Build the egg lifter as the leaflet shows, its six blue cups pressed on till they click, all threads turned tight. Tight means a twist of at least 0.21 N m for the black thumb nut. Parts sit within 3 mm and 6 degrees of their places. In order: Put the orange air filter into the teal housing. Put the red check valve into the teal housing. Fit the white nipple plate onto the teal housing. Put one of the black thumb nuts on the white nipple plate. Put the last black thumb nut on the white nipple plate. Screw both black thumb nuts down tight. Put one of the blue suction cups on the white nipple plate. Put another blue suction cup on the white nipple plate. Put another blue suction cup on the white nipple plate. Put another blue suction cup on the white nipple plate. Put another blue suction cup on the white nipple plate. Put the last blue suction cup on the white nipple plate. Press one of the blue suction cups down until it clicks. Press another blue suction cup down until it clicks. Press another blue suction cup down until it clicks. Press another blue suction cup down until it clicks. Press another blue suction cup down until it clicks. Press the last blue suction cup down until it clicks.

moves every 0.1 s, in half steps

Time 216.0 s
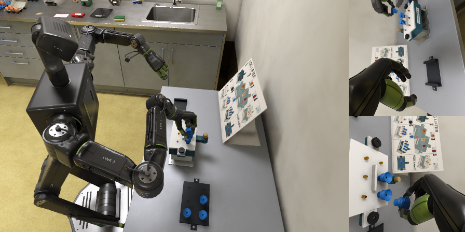C544 R520685418534586463574500567011t515528624i517564625m507545563r490542556l478541551e483654340 L487683522547585525452500588038t516480624i523427625m507426625r490460566l479461559e386644559

R502490602502508499500t503519494r499502499e536492613
R503502599502508499500e525500610
R502516586499506498500e514506595
R501528568499504498500e506510577
R501528543502504499500
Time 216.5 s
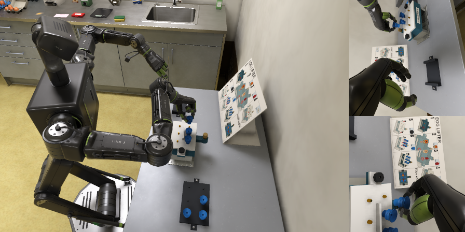C544 R521689442531586460578500562011t516528624i517564625m507545563r490543556l478541551e489654368 L487683522547585525452500588038t516480624i523427625m507426625r490460566l479461559e386644559

R500526521
R498512505
R497504499
hold
hold
hold
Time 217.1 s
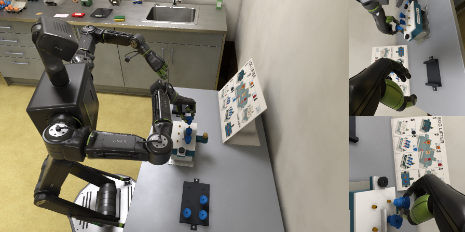C544 R521692444531586461579500562011t516528624i517564625m507545563r490543556l478541551e489656371 L487683522547585525452500588038t516480624i523427625m507426625r490460566l479461559e386644559

hold
hold
R499498494t504519494i501481493
hold
hold
hold
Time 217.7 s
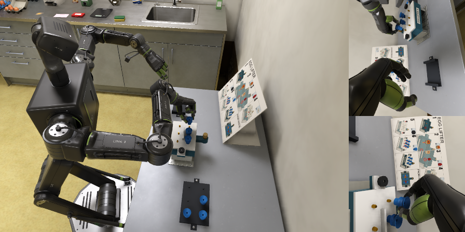C544 R521692444531586461579500562011t518528624i515564625m507545562r490543556l478541551e489656370 L487683522547585525452500588038t516480624i523427625m507426625r490460566l479461559e386644559

R499504498
R499512498
R499516498t500519494
R499516498
R497516499
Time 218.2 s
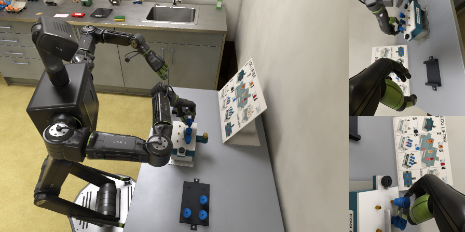C544 R521696444531586461579500562011t517528624i515564625m507545562r490543556l478541551e489658370 L487683522547585525452500588038t516480624i523427625m507426625r490460566l479461559e386644559

R497514499
R498512497
R498510497
hold
hold
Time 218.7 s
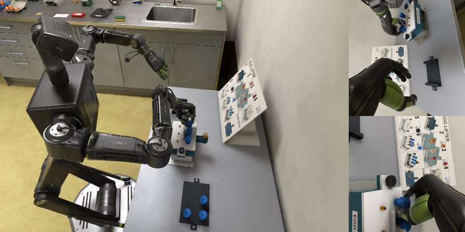C544 R521699444531586461579500562011t517528624i515564625m507545562r490543556l478541551e489660370 L487683522547585525452500588038t516480624i523427625m507426625r490460566l479461559e386644559

hold
Rt500510497i502490497
Rt499500500i500499500
Rt500498500i500502500
Rt500496500i500504500
Rt500495500i500505500m500500502r500499502l500499502
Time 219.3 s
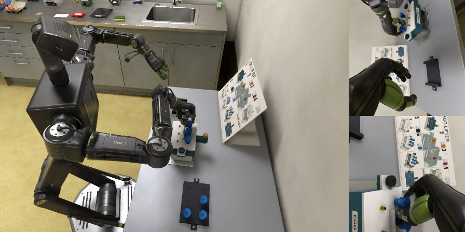C544 R521699444531586461579500562016t517525624i515568625m507545563r490543556l478541551e489660370 L487683522547585525452500588038t516480624i523427625m507426625r490460566l479461559e386644559

Rt499496500i500505500m500499506r501496503l501497503
Rr500499505l501498505
Rt499499500m500500506r500499503
Rm499500506r500501505
Rl500500502
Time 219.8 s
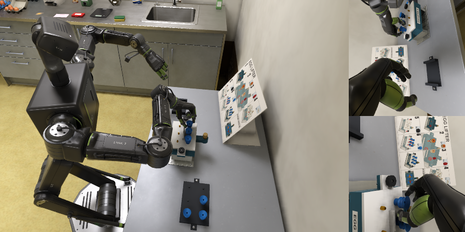C544 R521699444531586461579500562021t516522624i515572625m506544572r490541563l479539556e489660370 L487683522547585525452500588038t516480624i523427625m507426625r490460566l479461559e386644559

Rm500499503
Rr500500502l500500502
R499482494500502500500t499497500i500503500m500500501
R499454487r500499501l501500502
R502446462500504500500r500499501
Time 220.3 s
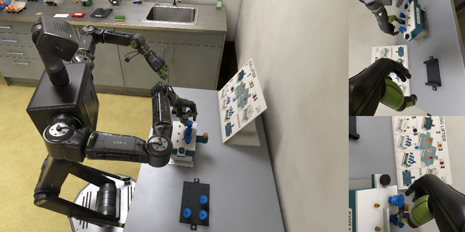C544 R521693442531586460579500561025t515519624i515575625m506544574r490541565l479539559e489658370 L487683522547585525452500588038t516480624i523427625m507426625r490460566l479461559e386644559

R508458429500508500500e500474443
R513474404500508500500
R511488397500508500500
R512500399500508500500
R513506401500508500500
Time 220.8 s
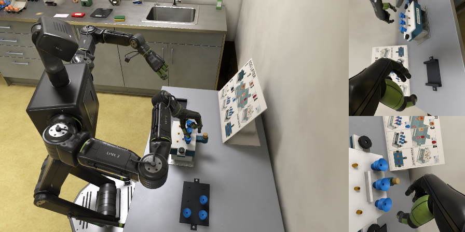C544 R525689416528586458584499555025t515519624i515575625m506544574r490540566l479539560e486655349 L487683521547585525452500588038t516480624i523427625m507426625r490460566l479461559e386645559

R512510402500510500500
R511514400500510500500e464500419
R511518400500508500500
R512522402500508500500
R512526402500508500500
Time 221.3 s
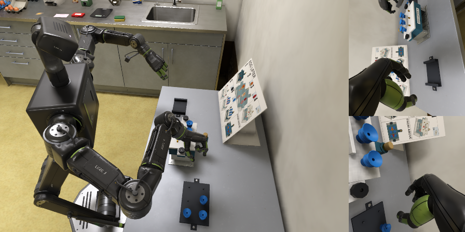C544 R528695389524587456588499547025t515519624i515575625m506544574r490540566l479539560e475657326 L487683521547585525452500588038t516480624i523427625m507426625r490460566l479461559e386644559

R513530404500508500500
R512536406500508500500
R511542409500508500500e453498453
R508544420500508500500e458500462
R507544434500508500500
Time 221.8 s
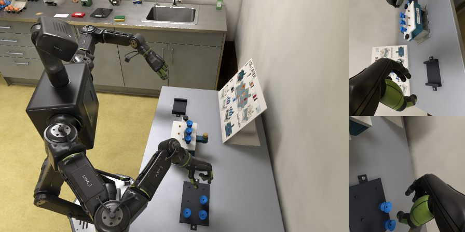C544 R531706365521587454591500541025t515519624i515575625m506544574r490540566l479539560e461658312 L487683521547585525452500588038t516480624i523427625m507426625r490460566l479461559e386644559

R506542453
R503534473500504500500
R499520487
hold
hold
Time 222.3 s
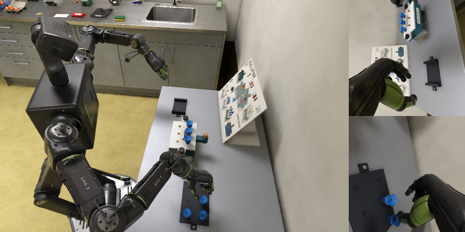C544 R532713360519587454592500538025t515519624i515575625m506544574r490540566l479539560e458660309 L487683521547585525452500588038t516480624i523427625m507426625r490460566l479461559e386644559

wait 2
R499498498
R502506499
R503520501
R503532501
R500536500
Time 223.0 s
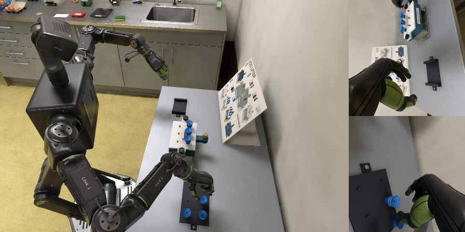C544 R533717360519587454592500538025t515519624i515575625m506544574r490540566l479539560e458662310 L487683521547585525452500588038t516480624i523427625m507426625r490460566l479461559e386644559

R498530501500498500500t500505500i500496500
R497526499
R499518498500500500500i500496500
R497512499t500503500i500496500
R497506499t500503500
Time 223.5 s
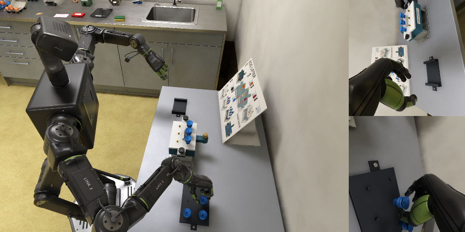C544 R533724360519587454592500539018t515524624i515571625m506544574r490540566l479539560e459664311 L487683521547585525452500588038t516480624i523427625m507426625r490460566l479461559e386644559

Ri500496500
Rt500503500i500496500
Rt500503500
Rt500503500i500496500
Rt500502500i500498500
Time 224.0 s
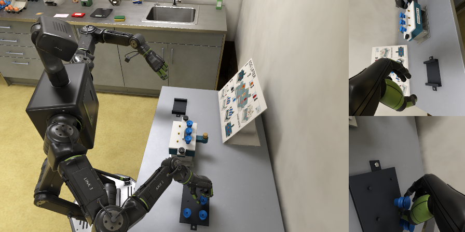C544 R533724360519587454592500539013t515527624i516567625m506544574r490540566l479539560e459665311 L487683521547585525452500588038t516480624i523427625m507426625r490460566l479461559e386644559

Rt501509497i501490497m500500498r500500498l500500498
R497484502t501517495i502482494m500500497r500500497l500500497
R495456507500498500500t502520494i503480493m500500497r500500497l501500497
R487436526500496500500m500500497r500500497l501501497e509476500
R477432549500492500500m500500497r500500497
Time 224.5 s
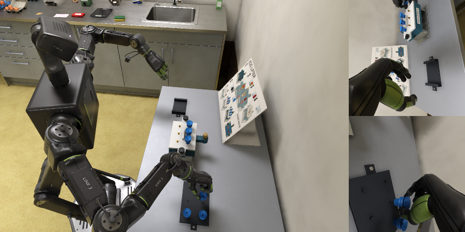C544 R532718362520587454592500540010t515529624i516565625m506544571r490540563l479539557e459662311 L487683521547585525452500588038t516480624i523427625m507426625r490460566l479461559e386644559

R470436565500490500500m500500497r500500497l500500498
R467438571500490500500m500500497r500500497l500500498
R466442574500492500500
R466446574500492500500m500500497r500501497l500501498
R464448575501490502500e542482543
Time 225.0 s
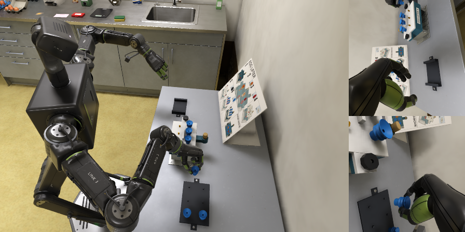C544 R523700382524586456588500548010t515529624i516565625m506544566r490540558l479540553e468659318 L487683521547585525452500588038t516480624i523427625m507426625r490460566l479461559e386645559

R463450578501490502500m500500497l500501498
R464454580500492500500m500501498r499501499
R463460581500492500500
R461466581500490500500
R462474583500490500500r500502499l500501500
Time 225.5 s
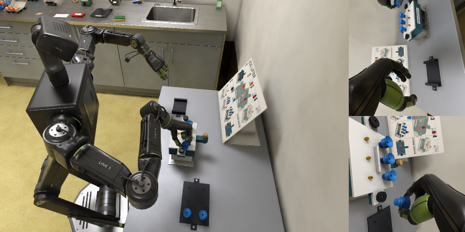C544 R514688405528587459583500556011t515529624i516565625m506545563r490542556l478541551e480655335 L487683522547585525452500588038t516480624i523427625m507426625r490460566l479461559e386645559

R463490578500492500500e534492577
R468508566500494500500
R477518545500494500500
R486524524
R493518508
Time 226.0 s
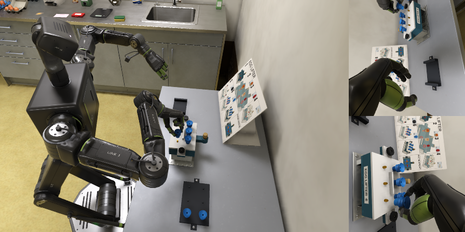C544 R507691421530586460579500561011t515529624i516565625m506545563r490543556l478542551e486657350 L487683522547585525452500588038t516480624i523427625m507426625r490460566l479461559e386645559

R496508500502498499500
hold
hold
hold
R501508497
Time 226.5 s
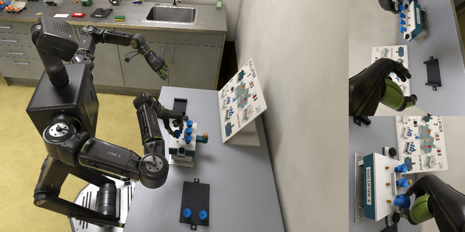C544 R506692422531587461579500562011t515529624i516565625m506545563r490543556l478542551e486657350 L487683522547585525452500588038t516480624i523427625m507426625r490460566l479461559e386645559

R502518495
R500520496
R498516497
R498516497
R499514498
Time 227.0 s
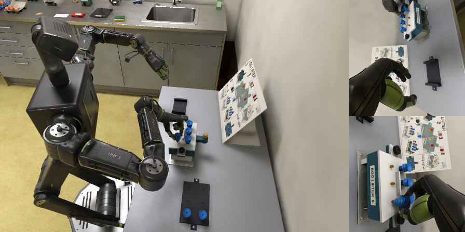C544 R507697421531587461579500562011t515529624i516565625m506545563r490543556l478542551e485660349 L487683522547585525452500588038t516480624i523427625m507426625r490460566l479461559e386645559

R499512498
R499510498500500500500
R498506497
hold
hold
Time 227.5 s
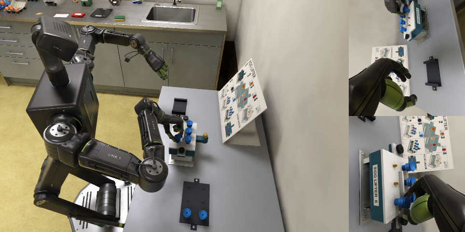C544 R507700421531587461579500562011t515529624i516565625m506545563r490543556l478542551e485662349 L487683522547585525452500588038t516480624i523427625m507426625r490460566l479461559e386645559

Rt502515496i502485496
Rt500505499i500495499
R499498498t500499500i500501500
Rt500497500i500503500
Rt500495500i500505500
Ri500504500
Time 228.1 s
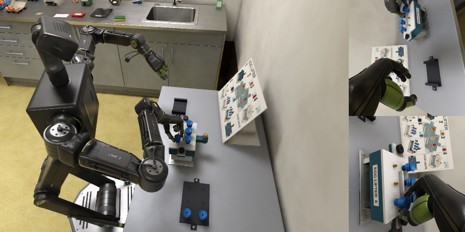C544 R507700421531587461579500562017t515524624i516569625m506545563r490543556l478542551e485662349 L487683522547585525452500588038t516480624i523427625m507426625r490460566l479461559e386645559

Rt500497500i500502500m500500502r500499501l500499501
Rt500498500i500501500m500499505r500499502l500500503
Ri500501500m500500506r500498506l500499504
Rm500500506r500499504l501497504
Ri499501500m500500506r500497504l501498505
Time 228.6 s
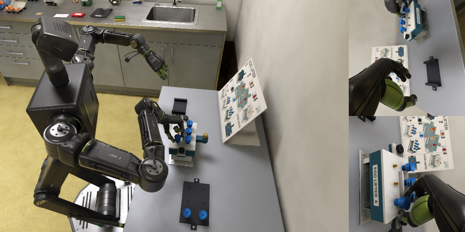C544 R507700421531587461579500561020t515522624i516571625m506544570r490541561l478539556e485662349 L487683522547585525452500588038t516480624i523427625m507426625r490460566l479461559e386645559

R498496497t500499500m500500502r500498504
R498492497t500496500i500504500m500500502
R499470489500498500500m500500502l500500502
R501450477500496500500r500501501
R505456444500494500500r500501501
